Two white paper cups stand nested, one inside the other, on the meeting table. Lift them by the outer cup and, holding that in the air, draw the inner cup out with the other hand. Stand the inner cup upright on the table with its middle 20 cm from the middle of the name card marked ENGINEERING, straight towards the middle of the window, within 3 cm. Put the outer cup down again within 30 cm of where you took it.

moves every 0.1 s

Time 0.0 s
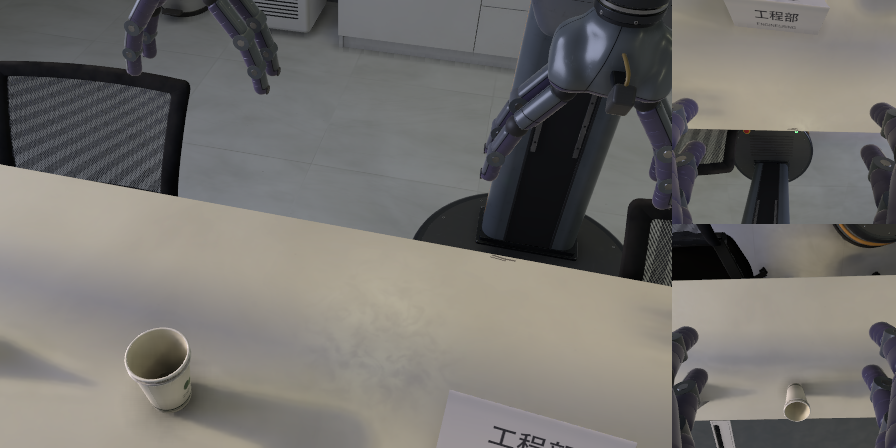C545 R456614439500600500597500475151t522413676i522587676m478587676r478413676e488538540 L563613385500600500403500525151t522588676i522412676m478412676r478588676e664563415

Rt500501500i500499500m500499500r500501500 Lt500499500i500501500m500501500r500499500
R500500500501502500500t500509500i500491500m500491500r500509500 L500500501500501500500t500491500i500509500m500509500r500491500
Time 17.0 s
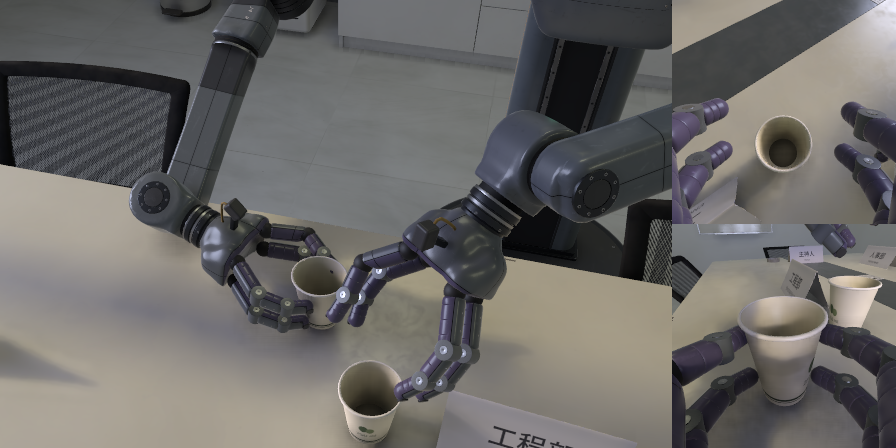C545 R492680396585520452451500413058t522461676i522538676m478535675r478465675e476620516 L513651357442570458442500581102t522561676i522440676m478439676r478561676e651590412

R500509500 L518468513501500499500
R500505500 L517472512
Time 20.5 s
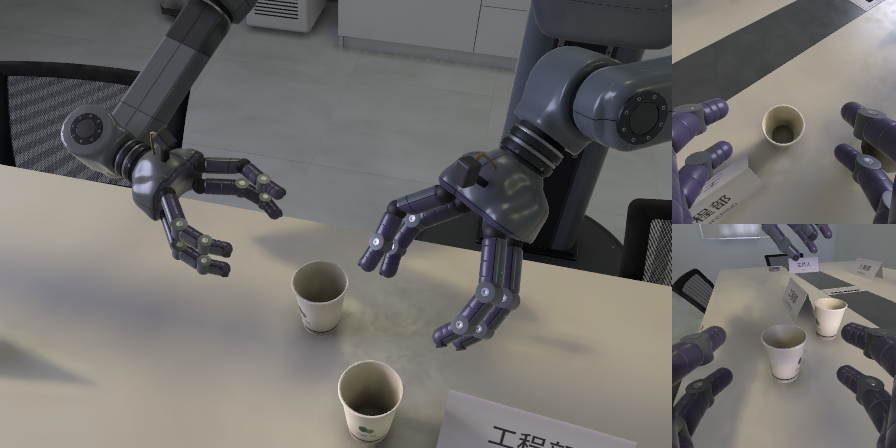C545 R469659409585521452451500413104t522439676i522562676m478562676r478438676e472611523 L521639363443571459442500582102t522561676i522440676m478439676r478561676e662581411

Re499497498
hold
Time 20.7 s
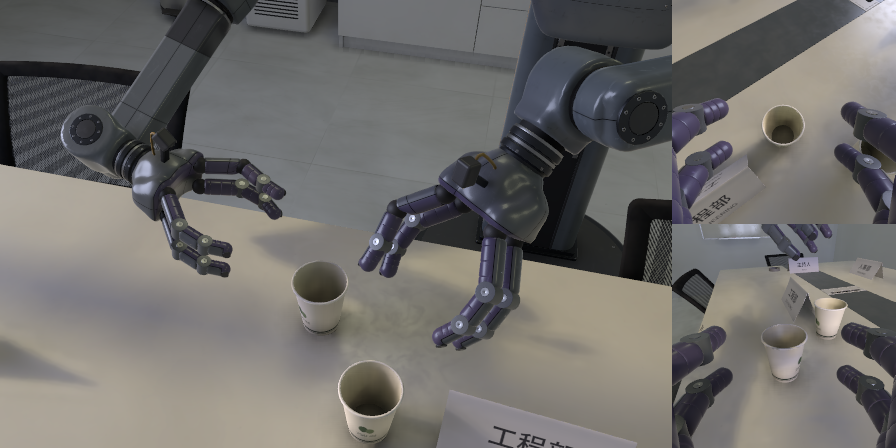C545 R469660409585521452451500413104t522439676i522562676m478562676r478438676e472611523 L521639363443571459442500581102t522561676i522440676m478439676r478561676e662581411

hold
hold
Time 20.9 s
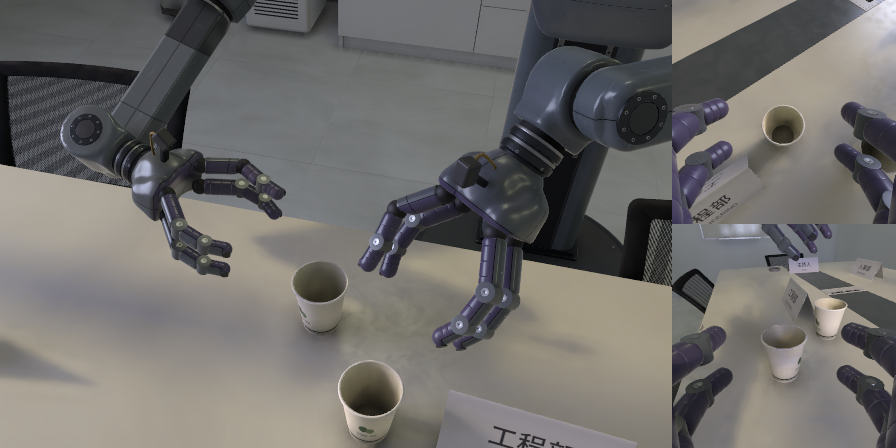C545 R469659409585521452451500413104t522439676i522562676m478562676r478438676e472610523 L521639363443571459442500581102t522561676i522440676m478439676r478561676e662581411

hold
hold
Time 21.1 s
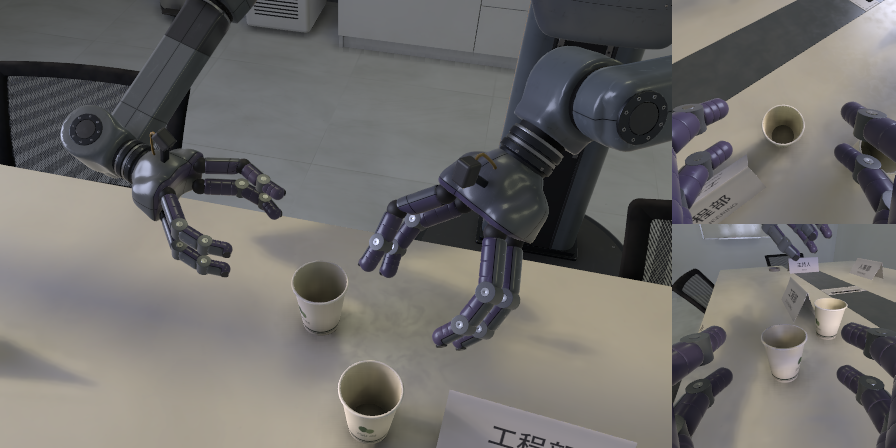C545 R469659409585521452451500413104t522439676i522562676m478562676r478438676e472610523 L521639363443571459442500582102t522561676i522440676m478439676r478561676e662581411

hold
hold
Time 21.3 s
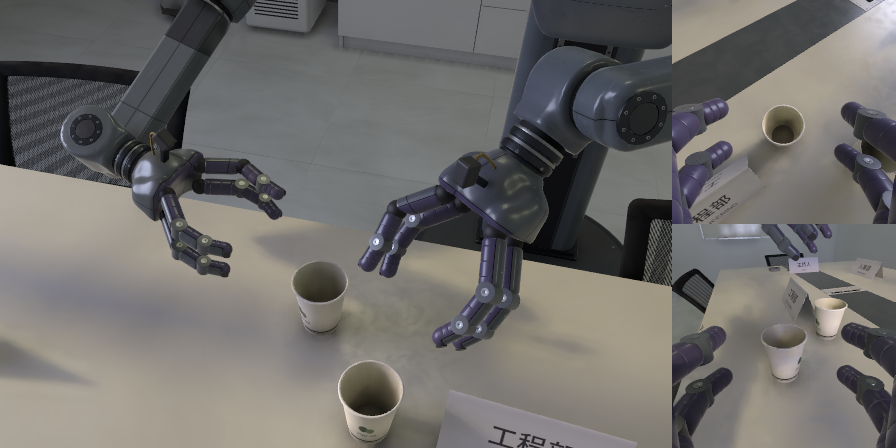C545 R469659409585521452451500413104t522439676i522562676m478562676r478438676e472610523 L521639363443571459442500582102t522561676i522440676m478439676r478561676e662581411

hold
hold
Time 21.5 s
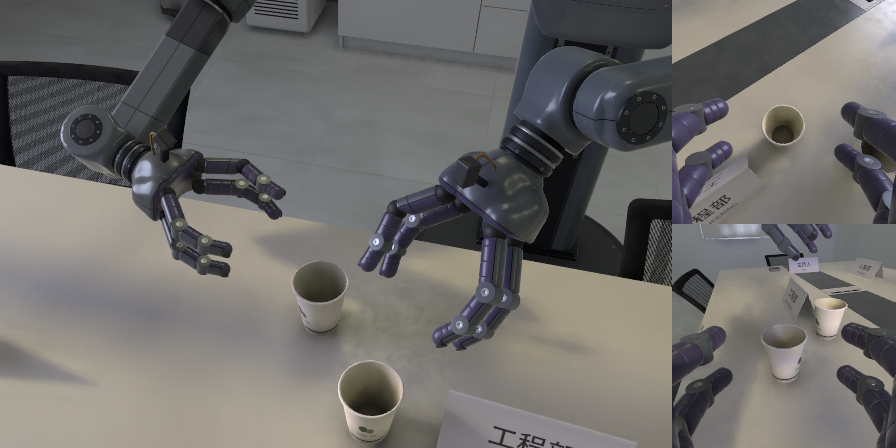C545 R469659409585521452451500413104t522439676i522562676m478562676r478438676e472610523 L521639363443571459442500581102t522561676i522440676m478439676r478561676e662581411

done
